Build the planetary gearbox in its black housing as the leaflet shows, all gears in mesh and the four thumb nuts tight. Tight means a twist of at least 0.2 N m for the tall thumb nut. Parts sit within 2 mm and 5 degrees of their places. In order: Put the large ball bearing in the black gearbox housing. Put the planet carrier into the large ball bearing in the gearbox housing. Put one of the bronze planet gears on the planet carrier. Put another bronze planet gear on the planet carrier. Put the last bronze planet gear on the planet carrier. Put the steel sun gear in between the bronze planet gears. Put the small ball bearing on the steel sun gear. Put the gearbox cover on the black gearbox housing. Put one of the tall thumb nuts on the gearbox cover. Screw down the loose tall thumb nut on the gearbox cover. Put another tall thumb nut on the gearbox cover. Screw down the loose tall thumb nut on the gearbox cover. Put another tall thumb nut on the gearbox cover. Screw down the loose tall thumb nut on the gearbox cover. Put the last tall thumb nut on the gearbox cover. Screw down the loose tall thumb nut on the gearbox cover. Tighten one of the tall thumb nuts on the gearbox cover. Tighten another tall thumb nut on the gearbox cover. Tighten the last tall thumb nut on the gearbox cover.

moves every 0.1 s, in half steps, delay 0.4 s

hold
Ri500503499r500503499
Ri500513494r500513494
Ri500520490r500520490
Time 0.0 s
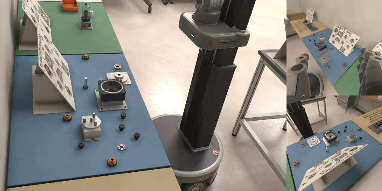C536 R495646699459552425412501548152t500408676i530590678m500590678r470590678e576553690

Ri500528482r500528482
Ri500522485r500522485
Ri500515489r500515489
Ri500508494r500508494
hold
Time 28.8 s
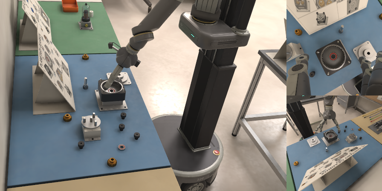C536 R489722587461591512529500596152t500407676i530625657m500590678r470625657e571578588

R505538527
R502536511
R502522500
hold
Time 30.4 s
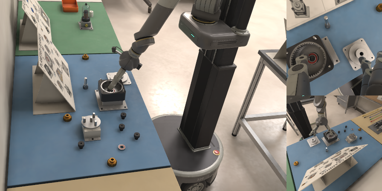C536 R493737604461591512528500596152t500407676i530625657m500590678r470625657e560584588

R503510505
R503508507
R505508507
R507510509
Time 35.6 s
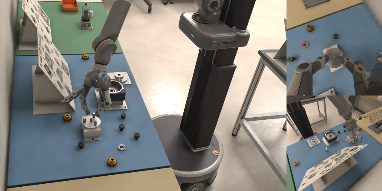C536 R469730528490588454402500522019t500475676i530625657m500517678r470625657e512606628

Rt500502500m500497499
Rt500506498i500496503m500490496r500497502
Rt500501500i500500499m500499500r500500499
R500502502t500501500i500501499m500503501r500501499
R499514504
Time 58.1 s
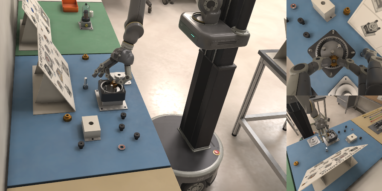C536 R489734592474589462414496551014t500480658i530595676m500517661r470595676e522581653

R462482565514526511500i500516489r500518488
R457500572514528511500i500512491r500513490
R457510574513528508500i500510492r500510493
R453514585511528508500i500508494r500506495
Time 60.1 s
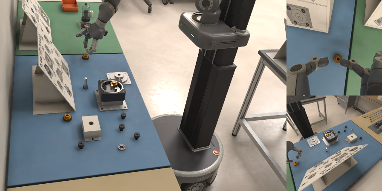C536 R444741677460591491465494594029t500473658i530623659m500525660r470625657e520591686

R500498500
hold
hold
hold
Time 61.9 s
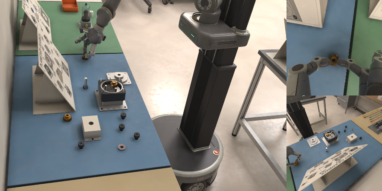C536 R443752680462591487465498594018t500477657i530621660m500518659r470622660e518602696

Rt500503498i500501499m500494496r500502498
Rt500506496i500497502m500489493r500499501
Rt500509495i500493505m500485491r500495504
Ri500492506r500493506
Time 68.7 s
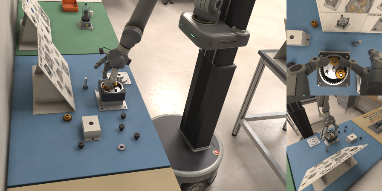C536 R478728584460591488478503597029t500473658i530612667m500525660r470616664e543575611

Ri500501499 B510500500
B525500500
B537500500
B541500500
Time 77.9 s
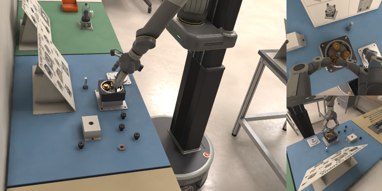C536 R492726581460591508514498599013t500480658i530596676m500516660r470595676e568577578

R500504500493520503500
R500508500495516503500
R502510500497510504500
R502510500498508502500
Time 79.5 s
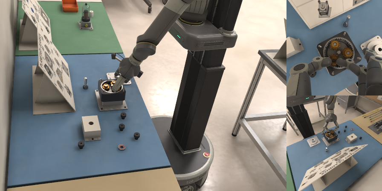C536 R492733581459591510528503596013t500480659i530595677m500516661r470595676e566583574

R500502500t500506496m500490495
Rt500501499m500498499
Rt500499500m500501500
R500498502t500497500m500503500
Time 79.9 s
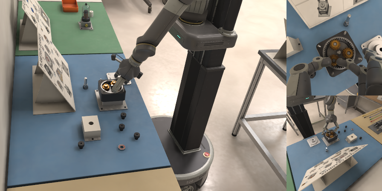C536 R492734581459591510528503596013t500480659i530595677m500516661r470595676e565583573

R495476505498498500500t500495500m500504500
R490456510496494499500t500493500i500507497m500508500r500507497
R482466519494490499500i500517491r500517491
R476488520494488501500i500522486r500522486
R472498520492488501500t500499499i500519487r500518487e416472561
R472498520490488498500i500512491r500514489e418476565
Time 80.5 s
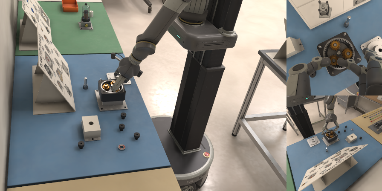C536 R492731581459591508527503596019t500477659i530595676m500519661r470595676e565581575

R474496522490486498500i500509493r500509493e423480568
R472496522492486501500r500506495e429484569
R468500523492484501500i500504497m500500499e429490569
R458502531492480499500e426498572
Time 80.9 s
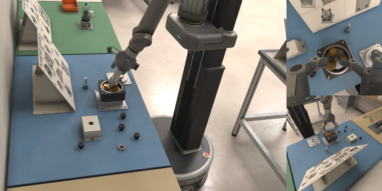C536 R486728586459591499517509598028t500473658i530619662m500525661r470618662e547572590

R451506538492478499500e428504577
R442510543496478501500e430510573
R433512545504478503500i500502498e439516560
R423512547513480504500e458520529
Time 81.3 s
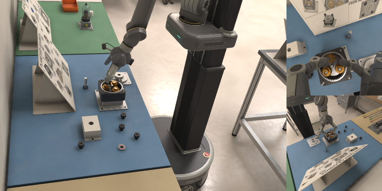C536 R480728590459591490506514599028t500473658i530624658m500525660r470624658e536570601

R416510548524484502500e477524492
R430516539526488502500
R460530521518494501500i500503497
R484532509
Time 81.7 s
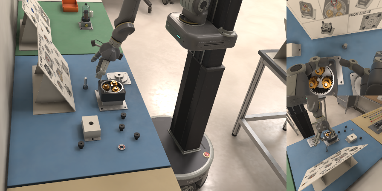C536 R463730601460590485488511599028t500473658i530623659m500525660r470624657e520573616

R495516503
hold
hold
hold
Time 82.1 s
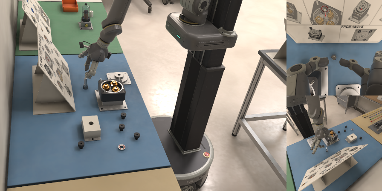C536 R453735606460592494482499598028t500473658i530623659m500525660r470624657e517578611

hold
R502512500502500500500t500504500i500502498m500496500
R502526498t500505500m500495500
R501530496
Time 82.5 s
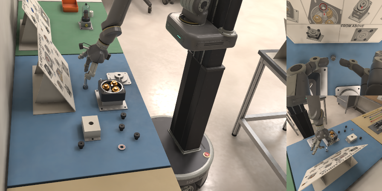C536 R453736606460591494482498598028t500473658i530622659m500525660r470624657e516580610

R500524498t500500501m500500501
R502512500t500501500i500502498m500497499r500499501
R500502500t500501500i500503497m500499500r500501500
Rt500502499i500503497m500495498r500499501
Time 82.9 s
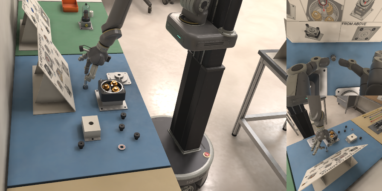C536 R453740606460591495482497598022t500476658i530622660m500521660r470624657e515583608

Rt500505497i500499500m500491496r500494505
Rt500501499i500504496m500498499r500499500
Rt500500501i500503497m500503502r500505496
Rt500502502i500507494m500500503r500507494
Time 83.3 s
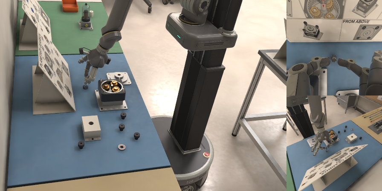C536 R453742606460591495482497598019t500477658i530621661m500519660r470625657e513585606

R500502502t500504501m500497502
R500504502t500505500
Rt500505500i500504496m500495500
Rt500505500m500495500r500502498
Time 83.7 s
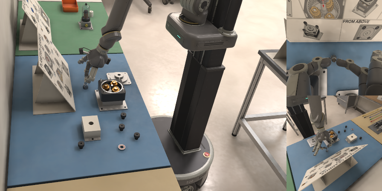C536 R453742606460591495482497598014t500479657i530618663m500517659r470620661e513585606

Rt500501499i500502498m500497498
Rt500504496i500500499m500491494r500499501
Rt500507494i500497503m500486491r500495504
Rt500509494i500493505m500485491r500492507
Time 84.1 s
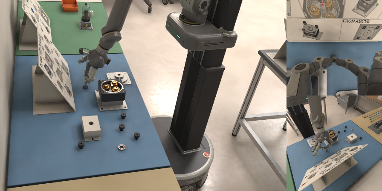C536 R453742606460591495482497598007t500483658i530622659m500513661r470623659e513586606

Rt500510494i500493505m500484491r500491507
Ri500493505r500492506
Ri500492505r500492506
Ri500492505r500493505
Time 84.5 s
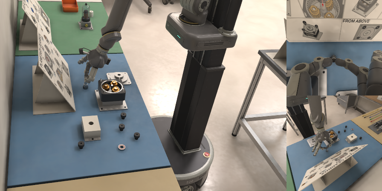C536 R453743606460591495482497598007t500483658i530618663m500513660r470620661e513586606

R500496500i500492505
R500478498i500492504r500499501
R505456495
R514440478
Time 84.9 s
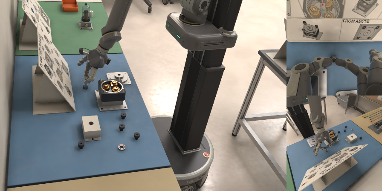C536 R453742606460591495482497598007t500483658i530609669m500513660r470610669e513586606

R525434462500496500500i500495502
R534434447502494500500
R539436440502494500500
R546444443500494500500
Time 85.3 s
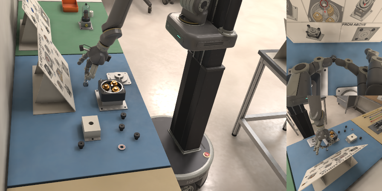C536 R454736605460591495482497598007t500483658i530600674m500513660r470607671e516582608

R551452452500494500500
R561462464500494500500
R571470476500494500500
R580478485500494500500
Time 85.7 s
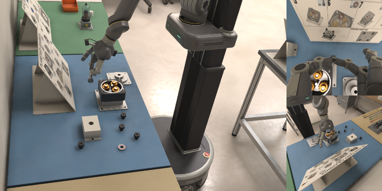C536 R463720592460591493478497597007t500483658i530596676m500513660r470607671e534568605

R579490491500494500500
R560510496
R533526500500498498500
R512522500
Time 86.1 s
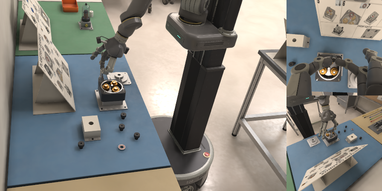C536 R476714586460591492473497596007t500483658i530596676m500512660r470607671e545563603

hold
hold
hold
hold
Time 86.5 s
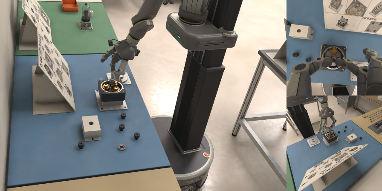C536 R487717586460591491471497596007t500483658i530596676m500512660r470607671e553562601

hold
hold
R500502500e505504493
R500506500e499506492
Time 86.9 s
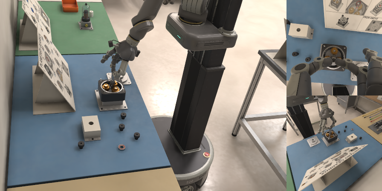C536 R488717586460591491471497596007t500483658i530596676m500512660r470607671e552562600

R500510500498498500500e490506496
R500510502e486506500
R501512504498498500500
R500510502498498502500
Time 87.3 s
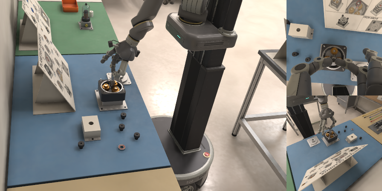C536 R488718586461591490471497596007t500483658i530596676m500512660r470607671e552563599

R500510502498500502500
R500510500498500500500
R502510502
R500510502
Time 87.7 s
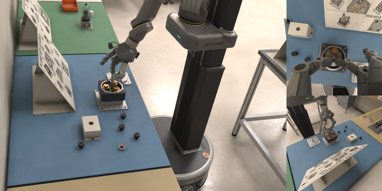C536 R488720586461591489470499595007t500483658i530596676m500512660r470607671e550564599

R500512500
R500510500
R500508500
R500506500
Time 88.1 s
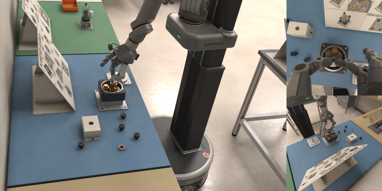C536 R487722586461591488469500595006t500483658i530596676m500512660r470607671e547566598

hold
hold
hold
R500500500t500506497m500492496r500501500
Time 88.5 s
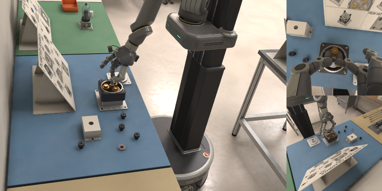C536 R487725586461591488469500595006t500483658i530596676m500512660r470607671e546567596

Rt500500501m500499500
Rt500498500m500501500
R500496500t500497500m500503500r500500501
R500476500t500495500m500505500r500498502
R502456498500498500500t500492500i500508496m500509500r500504497
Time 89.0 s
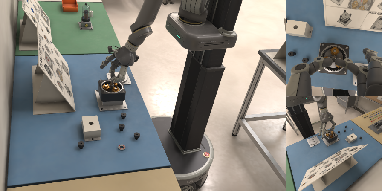C536 R487725586460591488469500595007t500483658i530596676m500512660r470606671e545568596

R505452483498486502500t500486500i500516491m500516500r500507495
R505466458496472501500t500489499i500517490r500515489
R508500428497456504500i500516490r500514489
R514530407499444506500i500513491
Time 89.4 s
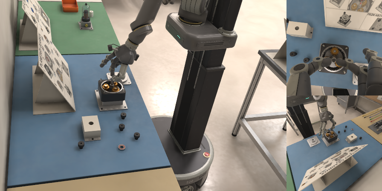C536 R487721586460591487469500595013t500479659i530596676m500516661r470605672e547566598

R519540400501444506500i500510492r500506495e472538461
R518538406503450507500i500507494e486538453
R520536408507452507500i500505496r500505496e499540447
R520534406508452510500
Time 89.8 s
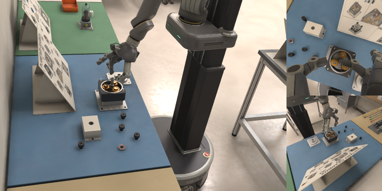C536 R489718574463590476446500584038t500468658i530615665m500530661r470619662e548562604

R523536401510452510500
R524538395510450510500
R525540391511446508500
R522538394511446504500
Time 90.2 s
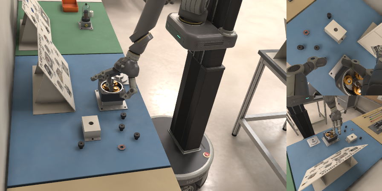C536 R494726553469589467418493557040t500467658i530625657m500531661r470623658e545570594

R517532414511454498500
R509522435509464493500
R505516446507468493500
R505520446510466492500
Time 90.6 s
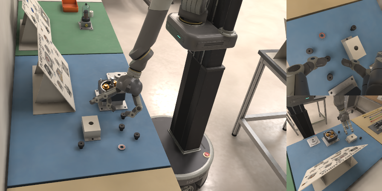C536 R499735529478591464403484519040t500467658i530625657m500531661r470624657e544580583

R509528439512462488500
R504534442510466488500
R503540462508476489500
R506538479505486493500
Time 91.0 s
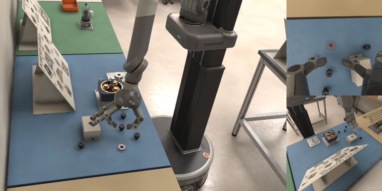C536 R502740514491594467402486489040t500467658i530625657m500531661r470625657e525590588

R503522492
hold
hold
hold
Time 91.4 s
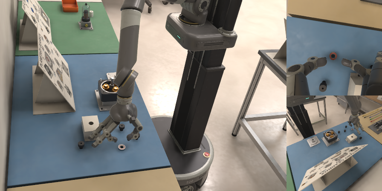C536 R504749503505597475406497466040t500467658i530625657m500531661r470625657e507614592

hold
R500514500500498500500t500501500m500499499
R500526502t500504499i500499501m500495498r500498501
R500530502t500504500i500500499m500496500r500500499
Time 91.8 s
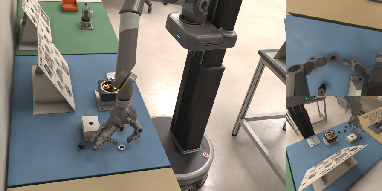C536 R504750503506597475406497466040t500467658i530625657m500531661r470625657e507614592

R498524500t500503499i500499500m500496499r500499501
R502514500t500506498i500496503m500491497r500496504
Rt500499500i500503497m500498500r500501500
Rt500503499i500503498m500494498r500496503
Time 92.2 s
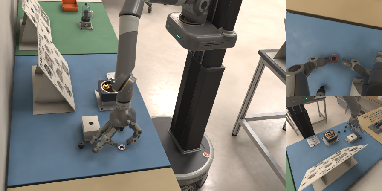C536 R504754504506597475406497465036t500469658i530624657m500528659r470623658e507617591

Rt500499501i500507493m500504502r500503497
Rt500500501i500505496
Ri500504496
Rt500504501m500496501
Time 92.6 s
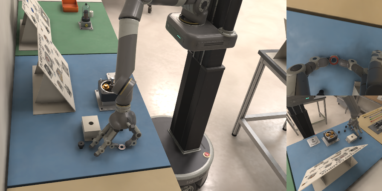C536 R504756503506597475406497465027t500472657i530618663m500522658r470622659e507619590

R498502502t500506500m500496500
Rm500495500
R498502500t500504500m500495500
Rt500501499i500499501m500496498r500499501
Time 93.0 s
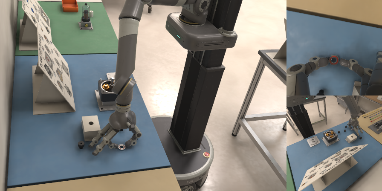C536 R504756503506597475406497465030t500472658i530624658m500525660r470624657e507619590

R500500500t500503497i500495504m500491495r500494505
Rt500507496i500493506m500486493r500493506
Rt500508496i500492506m500486493r500492506
Rt500509496i500492506r500492506
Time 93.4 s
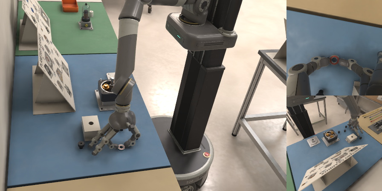C536 R504756504506597475406497465024t500475659i530625657m500523661r470624657e507619590

Ri500492506r500492506
R500496500i500492505r500492505
R501478504i500492505r500492505
R501458508i500492505r500492505
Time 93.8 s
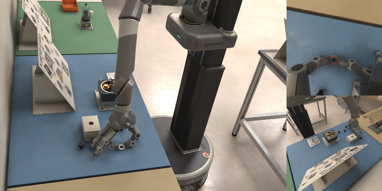C536 R504756504506597475406497465024t500475658i530617663m500522660r470617663e507619590

R497446520i500492505r500492505
R492446533i500492504r500492505
R491454541t500509495i500492504r500492505
R490462545i500493504r500491504
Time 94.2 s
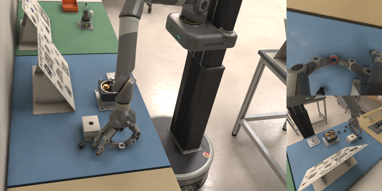C536 R504753504506597475406496465024t500475659i530608669m500522660r470609668e507617591

R492468545
R492472545
R489474553
R487474561
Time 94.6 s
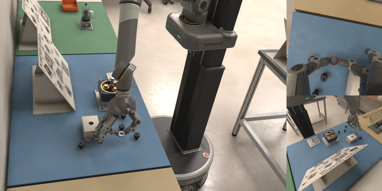C536 R502741513505597474406496465024t500475658i530598675m500522660r470599674e506604599

R484470578e486464569
R482468594e486460583
R478468604e491458586
R478470604
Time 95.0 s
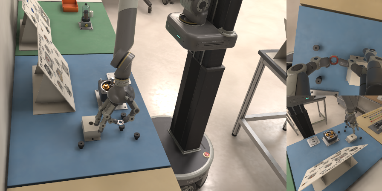C536 R500736522505597474406496465024t500475658i530595676m500522660r470595676e505598606

R480472604
R480472604
R478470604
R478468602
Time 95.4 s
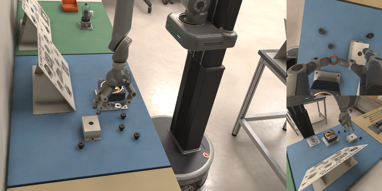C536 R495729543505597474406496465023t500475658i530595676m500522660r470595676e503589622

R478466602
R480472594e516486596
R486496571e504502568
R490520543e493512531
